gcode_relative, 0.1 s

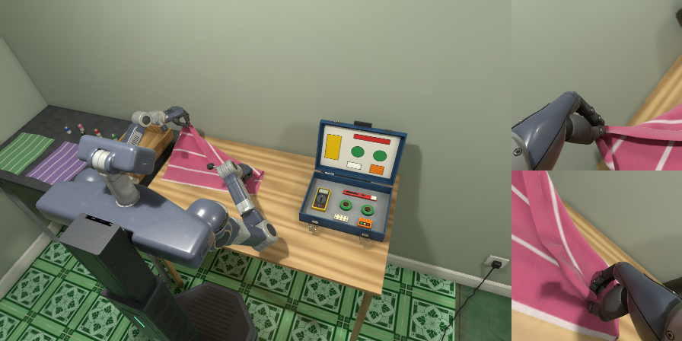R 543 -65 20, 0 0 -100, 100 0 0, 19, tips 15 29 125, 24 61 126, 6 64 126, -10 40 66, -21 39 60. L 674 253 197, 38 -17 -91, -82 38 -42, 0, tips 16 -37 126, 21 -50 126, 5 -48 125, -10 -43 56, -22 -41 51. Base. Camera -367 -630 1250, 60 32 -74, 37 -92 -10

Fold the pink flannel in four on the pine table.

T1 G91 G1 X0.0 Y0.0 Z0.0 A0.0 B0.0 C0.0 S8.8
T1 M100 (thumb) 0.1 1.5 0.0
T1 M100 (index) 0.0 -1.8 0.0
T1 M100 (middle) 0.0 -1.6 0.0
